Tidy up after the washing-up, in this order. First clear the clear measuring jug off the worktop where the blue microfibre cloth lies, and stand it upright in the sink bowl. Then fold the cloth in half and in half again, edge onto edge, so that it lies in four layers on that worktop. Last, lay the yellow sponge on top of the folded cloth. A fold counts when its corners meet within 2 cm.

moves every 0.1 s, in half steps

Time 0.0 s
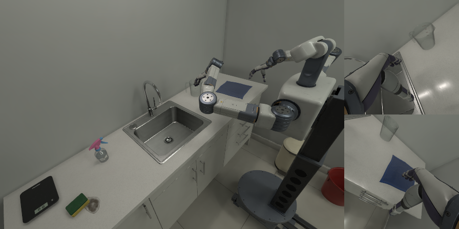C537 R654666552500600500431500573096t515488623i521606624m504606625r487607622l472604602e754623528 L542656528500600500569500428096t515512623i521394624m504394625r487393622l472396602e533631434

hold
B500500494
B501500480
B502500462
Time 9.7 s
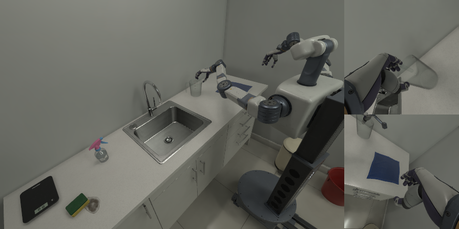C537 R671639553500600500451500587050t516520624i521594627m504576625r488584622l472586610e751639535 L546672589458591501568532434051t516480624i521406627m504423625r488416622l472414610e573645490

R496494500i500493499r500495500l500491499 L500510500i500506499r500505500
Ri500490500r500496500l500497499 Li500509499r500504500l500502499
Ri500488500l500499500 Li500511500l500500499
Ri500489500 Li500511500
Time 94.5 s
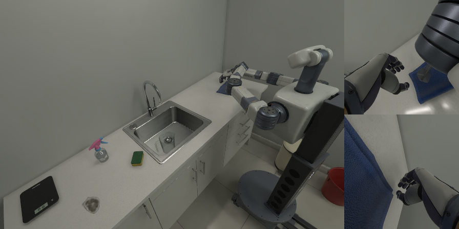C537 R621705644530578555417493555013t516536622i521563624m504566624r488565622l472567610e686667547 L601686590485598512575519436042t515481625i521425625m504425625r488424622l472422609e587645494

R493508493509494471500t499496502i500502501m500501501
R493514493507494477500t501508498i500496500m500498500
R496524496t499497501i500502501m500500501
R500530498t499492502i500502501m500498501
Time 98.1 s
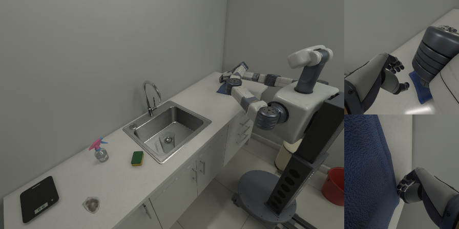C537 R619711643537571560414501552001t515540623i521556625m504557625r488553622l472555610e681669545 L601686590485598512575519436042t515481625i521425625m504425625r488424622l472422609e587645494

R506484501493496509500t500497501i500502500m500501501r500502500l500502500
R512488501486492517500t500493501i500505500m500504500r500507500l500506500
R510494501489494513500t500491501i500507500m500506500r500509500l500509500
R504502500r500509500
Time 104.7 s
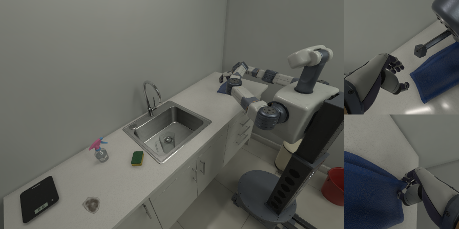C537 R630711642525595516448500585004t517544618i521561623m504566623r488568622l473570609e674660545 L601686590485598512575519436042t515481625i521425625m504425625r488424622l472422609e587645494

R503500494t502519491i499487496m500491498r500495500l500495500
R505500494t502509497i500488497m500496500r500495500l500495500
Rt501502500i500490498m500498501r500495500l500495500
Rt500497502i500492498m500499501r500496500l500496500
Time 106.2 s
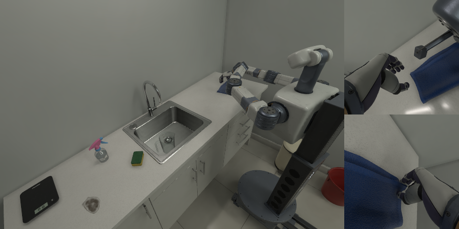C537 R630711641525596516448500585008t515537623i521560625m504560625r488556622l472558609e679662546 L601686590485598512575519436042t515481625i521425625m504425625r488424622l472422609e587645494

R500488502i500500501
R500486502
R500490500
Rr500499500l500499500
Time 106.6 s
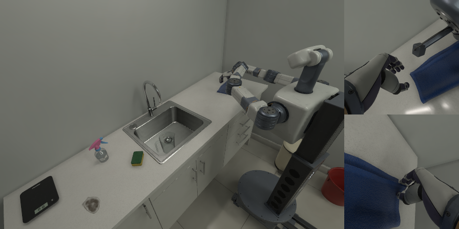C537 R630708641525596516448500585010t515535624i521560626m504560625r488556622l472558609e679661546 L601686590485598512575519436042t515481625i521425625m504425625r488424622l472422609e587645494

Rt500492501i500507500m500506501r500511500l500509500
hold
Ri500505500l500509500
Rm500502500l500505500
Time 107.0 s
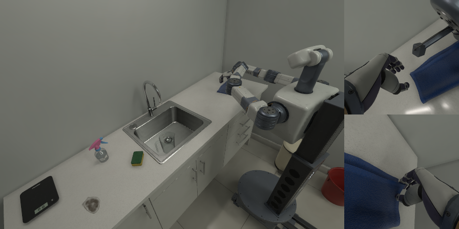C537 R631709641525596516448500585023t515528625i521566626m504566626r488566622l472567609e679661546 L601686590485598512575519436042t515481625i521425625m504425625r488424622l472422609e587645494

Rt500504500i500496500m500496500r500496500l500497500
R498500502506494503500t500507498i500497499m500498499r500493500l500494500
R496500502511486507500t500505500i500497500m500497500r500497500l500498500
R498502502517480514500t500505500i500495500m500495500r500495499l500495500
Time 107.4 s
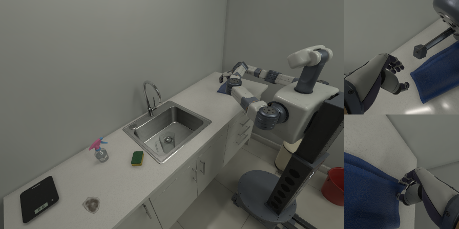C537 R630708642522595520444496583015t515533624i521563625m504564625r488562622l472564609e683663547 L601686590485598512575519436042t515481625i521425625m504425625r488424622l472422609e587645494

R498502502516478518500i500496500
R498500502510484515500t500501500m500498500r500495500l500495500
Rt500506498i500497499m500498499r500495500l501496500
Rt501513496i499494498m500497499
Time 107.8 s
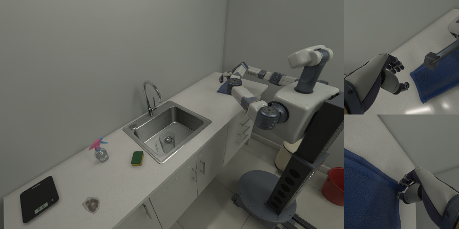C537 R629709642511595529437484576009t516535624i521559625m504560625r488557622l472559609e692669547 L601686590485598512575519436042t515481625i521425625m504425625r488424622l472422609e587645494

Rt501517494i499492497m500496498l500498500
Rt501512495
Ri500493498m500498499l500499500
Rt501511496
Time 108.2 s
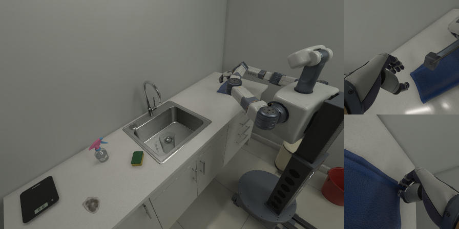C537 R629709643511595529437484576000t516542622i521557625m504556624r488554621l472556609e692669547 L601686590485598512575519436042t515481625i521425625m504425625r488424622l472422609e587645494

hold
R498500502r500499500l500499500
R496500504t501511496i499492498m500498500
R492500503i499492497
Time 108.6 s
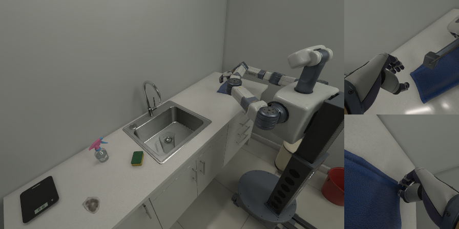C537 R628709643511595529437484576000t515542623i521557625m504556624r488553621l472555609e691668547 L601686590485598512575519436042t515481625i521425625m504425625r488424622l472422609e587645494

R492500503i500491497m500497499r500499500l500499500
Rt502512495i500491497
hold
hold
R493498505500498502500
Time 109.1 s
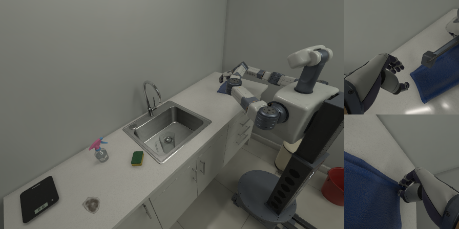C537 R627708643511595529437484576000t515542623i521557625m504555624r488553621l472554609e690668547 L601686590485598512575519436042t515481625i521425625m504425625r488424622l472422609e587645494

R489496511502496502500t501508497i499494498m500499500r500502500l500502500
R487496511504496504500t500497500i500502500m500505501r500508501l499508501
R491498507504496504500t500490501i500505500m500507501r500510500l499509500
R493496505506498505500t500482502i500512501m500513501r500510499l500514500
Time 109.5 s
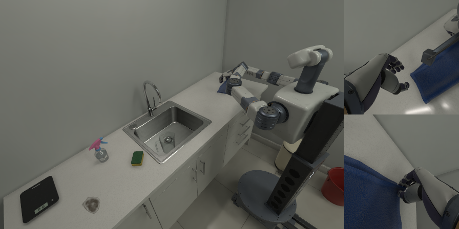C537 R625708645508595531435481574005t515539623i521559625m504560625r488559622l472561610e687667547 L601686590485598512575519436042t515481625i521425625m504425625r488424622l472422609e587645494

R495494506508498505500t500489501i500506500m500505500r500506500l501506500
R495494506509498507500t500487500i500510500m500509500r500511500l500510500
R495492506509496507500t500496500i500504500m500503500r500506500l501504500
R493488505509496507500t500492500i500508500m500508500r500509500l500508500
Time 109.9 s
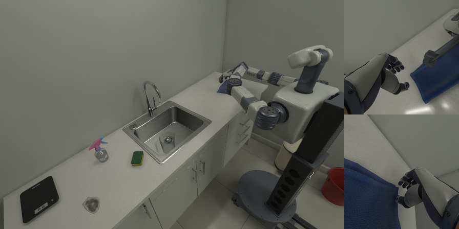C537 R624707646504593535435476572030t515524624i521569625m504569625r488569621l472572610e689668547 L601686590485598512575519436042t515481625i521425625m504425625r488424622l472422609e587645494

R496482504507496507500
R498472502505492507500
R498462498504488504500
R498462496502486504500
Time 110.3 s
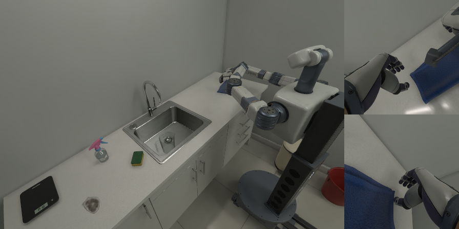C537 R623701647498592540432469567041t515519624i521575625m504575625r488576622l472577610e692668547 L601686590485598512575519436042t515481625i521425625m504425625r488424622l472422609e587645494

R498468496502488502500
R500482498500492502500
hold
hold
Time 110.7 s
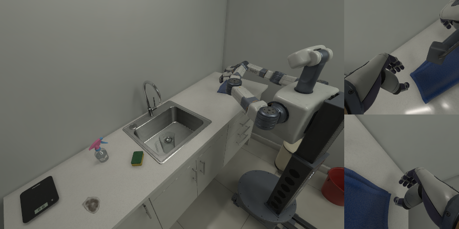C537 R623697646494591540429468563042t515518624i521575625m504575625r488576622l472577610e693667548 L601686590485598512575519436042t515481625i521425625m504425625r488424622l472422609e587645494

R500500500
hold
R505496489500502500500 L490500495500504500500
R514490467498506500500 L475500487498510498500
R525484440494510501500 L454498475496518498500t500501500i500499500m500499500
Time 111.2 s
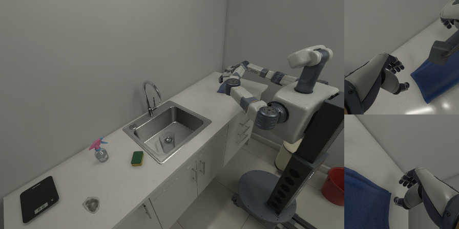C537 R624696644495592540430468564042t515518624i521575625m504575625r488576622l472577610e697668548 L599686589486598512573519434042t515481625i521425625m504425625r488424622l472422609e583645493

R531476417492514503500e591518494 L437498465496526498500
R539472402490516503500e596512490 L424498457496532496500t500501500i500499500r500499500l500499500
R542472394490518503500e588508488 L420502455494534495500i500499500
R542474394488518503500e574506486 L420504455494534495500t500501500i500499500m500499500r500499500
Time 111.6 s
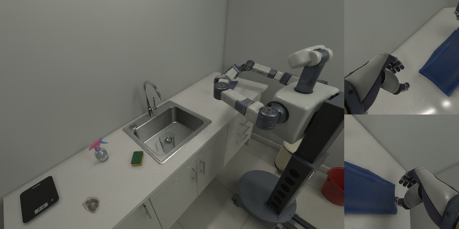C537 R631691626496594535438470572042t515518624i521575625m504575625r488576622l472577610e715672546 L586686581490599512559515420043t515482625i521424625m504424625r488423622l472421609e561646484

R542476396488518503500e566502485 L422506457494532495500
R544478394488518503500e560500484 L420506459494532495500t500501500i500499500r500499500l501499500
R542480394488518503500e556498484 L420508457494534495500
R544482392488518503500e552496484 L420512457492534497500l500499500
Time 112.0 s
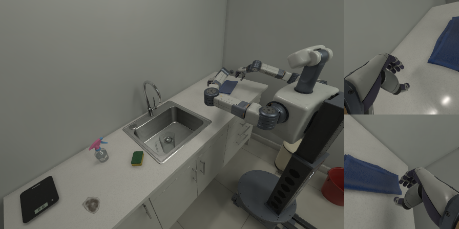C537 R639687605498596529448474581042t515518624i521575625m504575625r488576622l472577610e728672543 L570687573495599510539511409045t514483625i521423625m504423625r488423622l473420609e544647471

R542482392487518505500e546494485 L420514457492534497500
R544484392487518505500e542492484 L420514457494534499500
R544488392489518505500 L418518457494534499500
R544490392489518505500 L420518455494534499500
